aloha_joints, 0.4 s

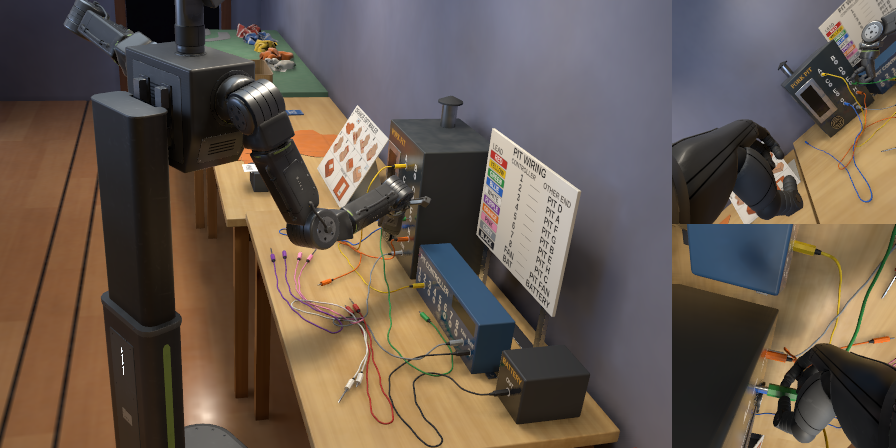R joints 16 14 -6 83 40 -66 152, 593 -180 165, 81 54 -24, -28 -1 -96, 1, tips 10 29 90, 15 47 92, 6 38 52, -9 36 47, -18 35 43. L joints 24 106 -53 135 21 -7 64, 399 300 353, 29 -17 -94, -81 47 -34, 13, tips 14 -22 90, 14 -58 92, 5 -37 62, -8 -34 55, -18 -33 50. Torso joints 932. Base. Camera -832 -1374 994, 64 65 -42, 73 -68 5
[0.426, 1.858, -0.931, 2.358, 0.363, -0.115, 1.108, 0.16, 0.014, -0.022, 0.090, 0.014, -0.058, 0.092, 0.005, -0.037, 0.062, -0.008, -0.034, 0.055, -0.018, -0.033, 0.050, 0.278, 0.236, -0.106, 1.443, 0.700, -1.154, 2.648, 0.01, 0.010, 0.029, 0.090, 0.015, 0.047, 0.092, 0.006, 0.038, 0.052, -0.009, 0.036, 0.047, -0.018, 0.035, 0.043, 0.932, 0.000, 0.000, 0.000]

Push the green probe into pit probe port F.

[0.420, 1.856, -0.924, 2.357, 0.366, -0.116, 1.107, 0.17, 0.014, -0.021, 0.090, 0.014, -0.058, 0.092, 0.005, -0.036, 0.062, -0.008, -0.034, 0.055, -0.018, -0.033, 0.050, 0.260, 0.229, -0.058, 1.407, 0.825, -1.081, 2.546, 0.00, 0.016, 0.046, 0.081, 0.019, 0.030, 0.081, 0.006, 0.038, 0.052, -0.009, 0.036, 0.047, -0.018, 0.035, 0.044, 0.932, 0.000, 0.000, 0.000]
